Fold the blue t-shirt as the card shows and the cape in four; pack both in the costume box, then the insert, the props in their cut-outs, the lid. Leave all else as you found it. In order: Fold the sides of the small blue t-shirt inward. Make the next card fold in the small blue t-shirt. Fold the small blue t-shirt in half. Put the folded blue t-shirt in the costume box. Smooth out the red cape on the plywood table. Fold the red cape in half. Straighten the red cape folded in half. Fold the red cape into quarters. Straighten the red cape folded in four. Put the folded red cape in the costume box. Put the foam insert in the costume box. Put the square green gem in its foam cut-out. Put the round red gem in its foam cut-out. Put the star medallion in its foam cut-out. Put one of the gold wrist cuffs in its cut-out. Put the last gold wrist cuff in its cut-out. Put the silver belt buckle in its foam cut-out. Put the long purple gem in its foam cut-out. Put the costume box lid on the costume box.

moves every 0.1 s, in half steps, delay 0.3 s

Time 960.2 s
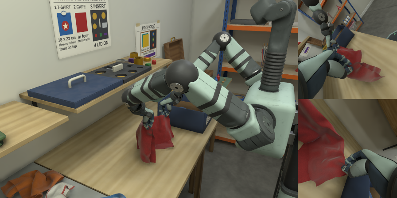C523 R522644527501600500413501550000t514537602i518549604m503550604r489546602e591547531 L500632469500600500443500418000t513463602i518452604m503454604r490456602e525551401

R503468514500468500500 L540480478500510498500
R503468514498468500500 L540482478500508500500
R503468514498468500500 L543482479500508500500
R503470514500468500500 L545482481500508500500
R502470512500466500500 L545484481500508500500
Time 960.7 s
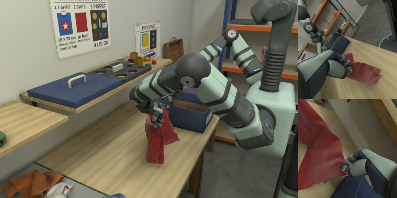C523 R523635531501600499402501521000t514537602i518549605m503550604r489546602e603546539 L510627462500600500437500422000t513463602i518452604m503454604r490456602e531545394

R502470512500466500500 L547484480500508500500
R500472512500468500500e517510521 L547482482500510500500e520490478
R500472512500470502500 L548484484500510500500
R502474510500472500500 L546486487498508500500
R502476508500474500500 L544486487498506500500
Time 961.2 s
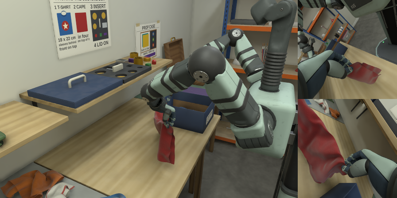C523 R523627535501600500400501490000t514537602i518549605m503550604r489546602e610547545 L522623457500600500431500428000t513463602i518452604m503454604r490456602e538541388

R501480506500476500500 L541488490500506498500
R501482506500478500500 L537490492500506498500
R499486506500482500500 L533490493500504500500
R499488504498484500500 L529492494500504500500
R503490504500488500500 L524494497
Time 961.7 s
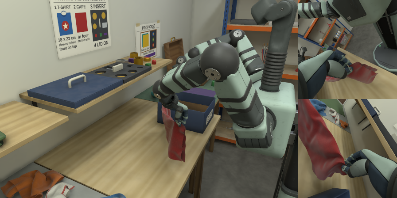C523 R523622537501600500405501468000t514537602i518549605m503550604r489546602e611548547 L532620455500600500427500432000t513463602i518452604m503454604r490456602e543538384

R502492502500492500500 L518494498500502500500
R500494500500494500500 L514496497
R502496500500496500500 L510496498502502500500
R502498500
L502500500500500500500
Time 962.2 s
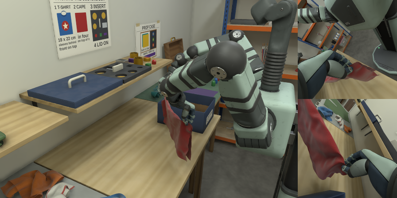C523 R522619538501600500410500456000t514537602i518549605m503550604r489546602e611548547 L539618454500600499425500434000t513463602i518452604m503454604r490456602e546537382

hold
hold
L502498498
hold
hold
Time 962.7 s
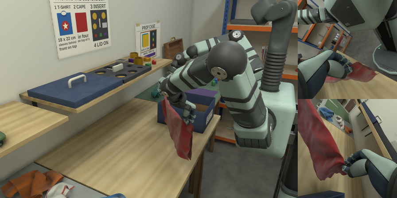C523 R522619538501600500410501456000t514537602i518549605m503550604r489546602e611548547 L539618454500600500425500434000t513463602i518452604m503454604r490456602e546537382

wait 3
R502502500 L502502498
R502506498 L502506498
R500512498 L501512496
R498518498 L499518494
R496524499 L496526493
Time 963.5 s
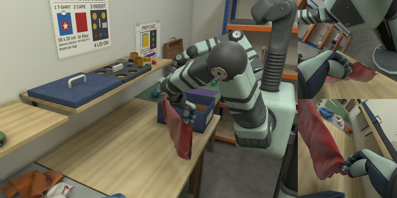C523 R522620538501600500410501456000t514537602i518549605m503550604r489546602e611548547 L539619453500600500425500434000t513463602i518452604m503454604r490456602e546537382

R493528497 L494530491
R489534494500500502500 L491534487
R484536493 L489538484
R476536493499502504500 L480538484
R468536492497502507500 L473538485
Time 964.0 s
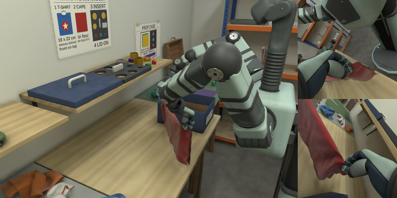C523 R520626538501600500410501456000t514537602i518549605m503550604r489546602e608551548 L538625452500600500425500434000t513463602i518452604m503454604r490456602e544538383

R462534491495504507500 L463536487
R457534490497504507500 L455534491
R457534490498504509500 L455534491
R461534490498504509500 L457536488
R464534491498502509500 L461536490
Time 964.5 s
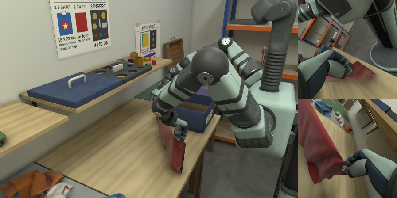C523 R512636536496600498409496458000t514537602i518549605m503550604r489546602e600557549 L530636448500600500424500434000t513463602i518452604m503454604r490455602e538541386

R464536491495502507500m501497499 L464538491
R464538491495504507500 L462538491500502502500
R464538493498504509500 L462538491
R466538493498502509500 L464538491500502500500
R465538491497502507500 L464538491500502500500
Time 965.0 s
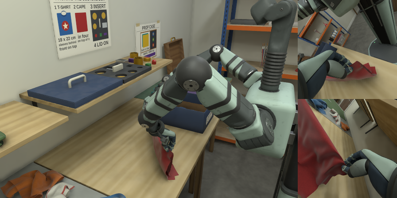C523 R500646534490599495409489461000t514537602i518549605m503550604r489546602e590566548 L518646446500600500424500435000t513463602i518452604m503454604r490455602e529548391

R464538491497504507500 L462538491
R462536491498504509500 L462538491498502502500
R462534491497502507500 L461536490
R462532491499502504500 L459534490500502500500
R460532492 L459532490500502500500
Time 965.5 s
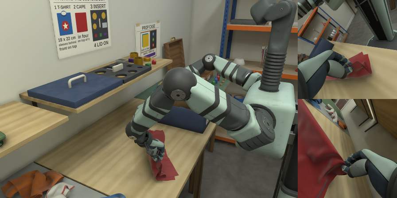C523 R488658531482598493409481464000t515537602i518549605m504550604r489546602e580581546 L505658444500600500423500436000t513463602i518452604m503454604r490455602e520558396

R459530490500504500500 L459530490
R464528491 L460528492500502502500
R466524493 L464526493500504502500
R470520494500502502500 L470522494
R476516495 L474516495
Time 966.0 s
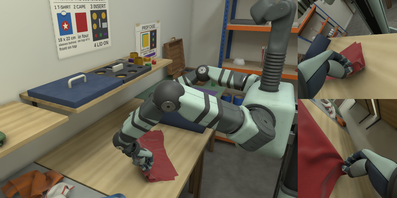C523 R476667529481598493408480466000t515537602i518549605m504550604r489546602e571594538 L493667441500600500422500438000t513463602i518452604m503454604r490455602e514568399

R483514495500502502500 L480512494500500500500
R487510495 L485510495
R493504497 L489506498
R498500498 L496502501
hold
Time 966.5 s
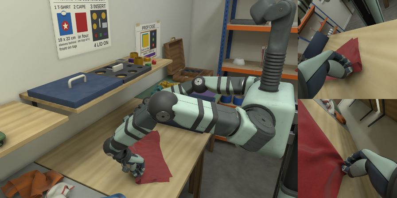C523 R469672527480598493408479467000t515537602i518549605m504550604r489546602e567606529 L486672440500600500421500439000t513463602i518452604m503454604r490455602e511576401

hold
R506498501
L502498500
hold
hold
hold
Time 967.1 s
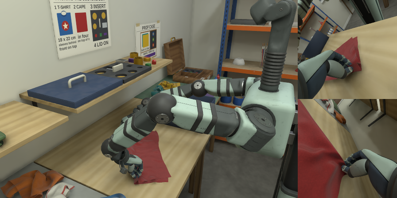C523 R468673527480598493408479467000t515537602i518549605m504550604r489546602e566608527 L485673440500600500421500439000t513463602i518452604m503454604r490455602e511577401

R508496498
R510496498
hold
hold
hold
L504498499500502500500
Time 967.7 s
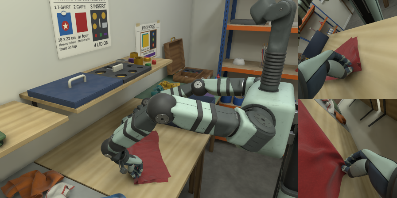C523 R468673527480598493408479467000t515537602i518549605m504550604r489546602e566606528 L485673439500600500421500439000t513463602i518452604m503454604r490455602e511577401

hold
Rt500507498i499494498m500498500r500501500 Lt501493497i499506498r500499500
Rt499499500i500499499m500501500r500504500 L502498502t500501500i500501499m500497500r500495500
Rt498489502i500504500m499505500r500507500 Lt499510502i500495500m500493501r500491500
Rt498486503i500507501m499506501r500508500 Lt499512503i500493501m500492502r500491500
Rt499487502r500506500 Lt500512502
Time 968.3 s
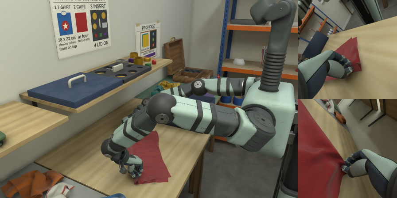C523 R468673527480598493408479467000t514537602i517549605m504550605r489547602e566607528 L485673439500600500420500440000t513463602i517452604m503453604r490455602e511577401

Rt500494501r500504500 Lt500506501
Rt500498500i500501500
hold
hold
hold
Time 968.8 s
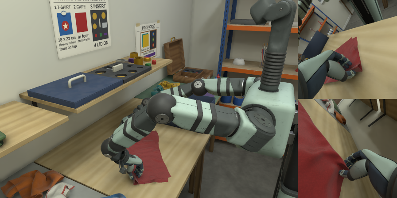C523 R468673527480598493408479467020t513523604i517556605m503556606r489556602e566607528 L485673439500600500420500440018t513476604i517446605m503445606r490445602e511577401

hold
L502498500
R506496501500502498500
hold
R504496499
L502496500
R506496499t500497500i500503500m500503500r500503500 Lt500503500i500496500m500497500r500497500
R506494499498502500500t500494500i500506500m500506500r500506500 L502496502t500506500i500493500m500493500r500493500
R506488501498506500500 L502490502500498500500t500506500
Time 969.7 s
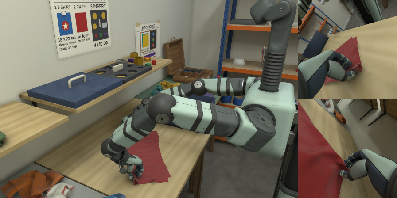C523 R468672527481598493407480468020t513523604i517556605m503556606r489556602e566607528 L485672439500600500420500440019t513476604i517446605m503445606r490445602e511577401

R508480500500510498500 L502480502500494500500
R512470500502514498500 L502470502500490500500
R516464497502516498500 L502462502500490500500
R518462498501518496500t500497500i500502500m500502500r500502500 L500462502500490500500t500503500i500498500m500498500r500498500
R520466500501518496500t500494500i500506500m500506500r500506500 L501470504500488500500t500506500i500494500m500495500r500494500
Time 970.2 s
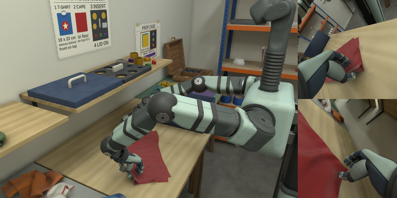C523 R469669527482598494405481475032t512517604i517562605m503562606r489562602e567599530 L485669440500600500423500437031t512482604i517439605m503438606r489438602e512574399

R522474500501522496500t500494500e508468511 L499478506500486500500t500506500m500494500
R525480501499528494500e512468508 L498480511500482500500
R533484501499532494500 L499484516500480500500
R539484502499534494500 L498486523500478502500
R545486501499534494500 L500488529500478502500
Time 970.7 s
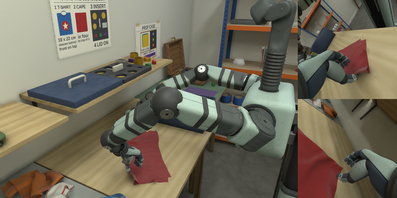C523 R474661527485599498401485495043t512512604i517567605m503567606r489568602e570586534 L484661441500600500431500427043t512488604i517433605m503433606r489433602e514570396

R549486502499532494500 L499488533500478500500
R551486502499532494500 L497488535500478500500
R553488501499534494500 L497490537500478500500e498508498
R555490501499534494500 L498490539500478500500
R555492501499532494500 L500492539500478500500
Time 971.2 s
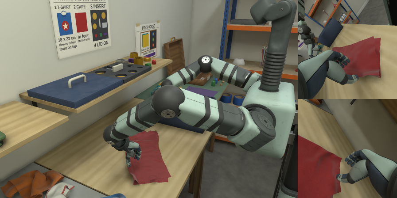C523 R484658528489599501403489523044t512511604i517567605m503568606r489568602e573578535 L483659448500600500446500416044t512489604i517433605m503432606r489432602e514568394

R553492501499532494500 L500494539500480500500
R553494501501534494500 L499496537500480500500
R551498500499534494500t500497500i500503500m500503500r500503500 L501498535500478502500t500503500i500497500m500498500r500497500
R547498499499532496500 L502498532500478502500
R546498497500532498500 L503498534500480500500i500497500
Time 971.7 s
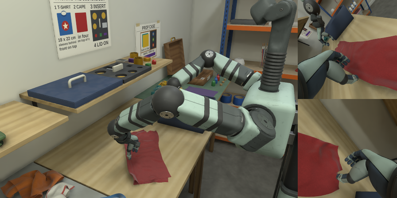C523 R500655528495600503417494555044t512511604i517567605m503568606r489568602e575570534 L481657459501600500466500406044t512489604i517433605m503432606r489432602e514569396

R546500497498534498500e492504491 L505500534500480500500
R545500499498534498500 L505502534500478500500
R544500497498532498500 L505502534500478500500
R544500495498532498500e492488473 L505504534500480502500
R544500495499532496500e491484467 L504504532500482502500
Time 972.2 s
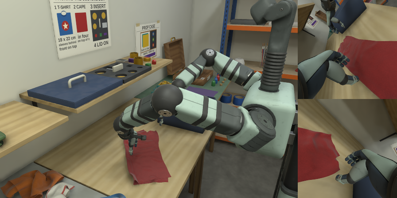C523 R512655527497600502438497578050t512508604i517570605m503571606r489571602e574569531 L482657468500600500486500401049t512491604i517430605m503430606r489429602e514569399

R542500496499530496500e494484469 L506504529500482500500
R538502496498526498500e496482472 L506504529500484500500
R534502497498524498500e496484472 L508506527500486500500
R530500498500522498500e496486472 L507504523500486502500
R526500497500518498500e497490476 L506506519500488502500
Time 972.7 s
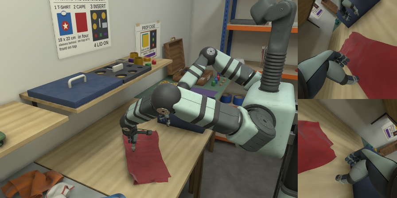C523 R523656526499600501462499593050t512508604i517570605m503571606r489571602e573564524 L482659477500600500504500400049t512491604i517429605m503430606r489429602e513570404

R524502497500516500500e498492482 L506504517500490500500
R520502498500512500500e497494486 L505502513500492500500
R516502499500510498500e498496488 L504502511500494500500
R512500500498508498500e500496488 L504502509500496500500
R508498498e500494488
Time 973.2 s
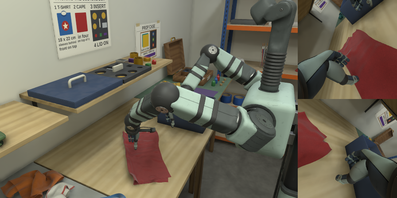C523 R530656525500600500478500598050t512508604i517570605m503571606r489571602e573561518 L483661482500600500515500401049t512491604i517429605m503430606r489429602e513570407

R506498499500502500500e498496490 L502498502
hold
hold
hold
hold
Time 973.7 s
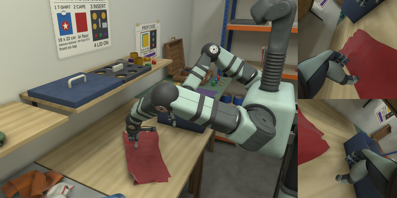C523 R531656525501600500483501598050t512508604i517570605m503571606r489571602e573559516 L483661483500600500517500401049t512491604i517429605m503430606r489429602e513570408

hold
R500500500
L502498502500498500500
R500500502
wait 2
R498500500t500501500i500499500m501499500r500499500 L509498494500500502500i500501500
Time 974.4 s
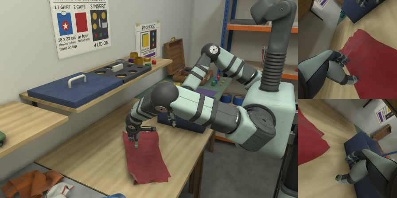C523 R531657525501600500483501598050t512508604i517570605m503571606r489571602e573559515 L483661484501600500517500402049t512491604i517429605m503430606r489429602e513571408

R492502500 L515496485502502502500
R484504499 L525496472504502501500t500499500
R475506499 L537494462506502501500
R469510500498500502500 L548494456509502502500
R467514500 L553496450511502502500
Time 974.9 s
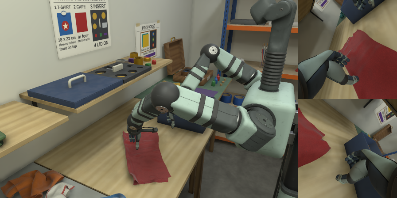C523 R528657525501600499483501598048t512509604i517570605m504570606r489570602e572561515 L486661480500600502517502401049t512491604i517430605m503430606r489429602e513569404

R467516500 L558498454511504502500
R467518500 L558500456511504502500r500501500e509512435
R469520500498498500500 L559504458511502502500e510518431
R471522498 L557508458513502502500
R473522499498500500500 L559518459513504502500
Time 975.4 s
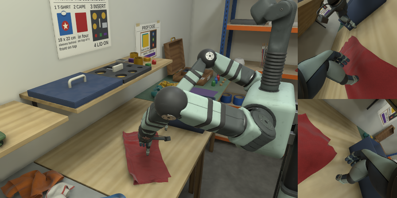C523 R520661525500600499483501598048t512509604i517569605m504570606r489570602e568565512 L498660469498599510514511402048t512491604i517430605m503430606r489429602e515568390

R473526499 L558524462510504500500
R477526498 L552528467510504500500
R482524500498500500500 L545526472508502500500
R488516500 L535520481506502501500
R496508501 L522510489
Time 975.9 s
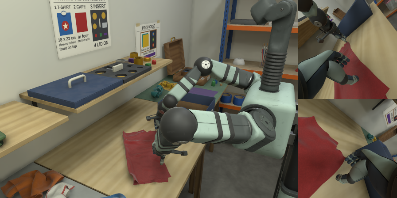C523 R511668524501600497482503598048t512509604i517569605m504570606r489570602e563576508 L515666458497597522511523403048t512491604i517430605m503430606r489430602e519577370

R500504500
L506500499
hold
hold
R502504502 L502506498
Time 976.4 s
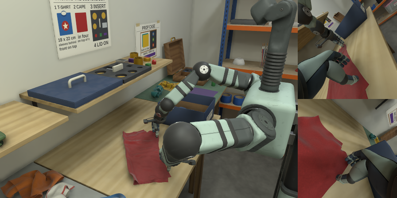C523 R508671524501600497482503598048t512509604i517569605m504570606r489570602e562579507 L519669455497597525510525404048t512491604i517430605m503430606r489430602e520582366

R502512502 L503514495
R504516501 L505516493502498500500
R504514501 L505516493
hold
L504502499
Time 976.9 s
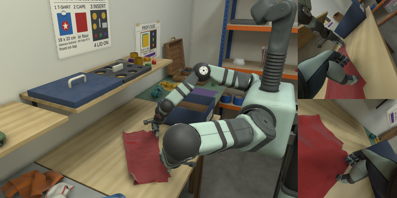C523 R508673524500600497482503598048t512509604i517569605m504570606r489570602e562580507 L520671454497597525510526404048t512491604i517430605m503430606r489430602e520583366

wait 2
R502500502
R502502502m499500500 L502500502
hold
R504504499m499501500 L500502502
L500502502
Rm500501500 L502502502
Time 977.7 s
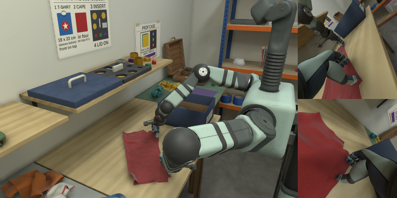C523 R508674525500600497482503598048t512509604i517569605m503569605r489570602e562582507 L520673453497596526511526404048t512491604i517430605m503430606r489430602e520585365

L502504502
Lt501500500
L502502500
R502504500 Lt501501500
hold
